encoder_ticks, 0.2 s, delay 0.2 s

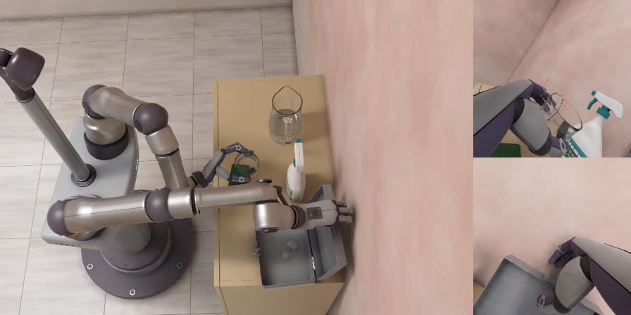R joints -12 60 32 -8 32 -7, 820 -125 230, 35 20 -91, 89 22 39, 66, tips 17 11 136, 26 92 138, 6 93 138, -16 94 134. L joints -42 62 98 78 -99 33, 551 45 152, 97 10 -23, 3 -96 -29, 68, tips 16 -6 137, 26 -90 138, 6 -90 138, -15 -90 134. Camera 678 -690 1735, -9 43 -90, 99 13 -4
1909,2730,2415,1960,2417,1971,66,17,11,136,26,92,138,6,93,138,-16,94,134,1569,2753,3165,2933,920,2423,68,16,-6,137,26,-90,138,6,-90,138,-15,-90,134

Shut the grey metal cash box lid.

1909,2730,2419,1958,2413,1971,66,17,11,136,26,92,138,5,93,138,-15,93,134,1569,2752,3166,2933,920,2423,53,18,-28,136,27,-80,137,5,-83,137,-17,-87,133
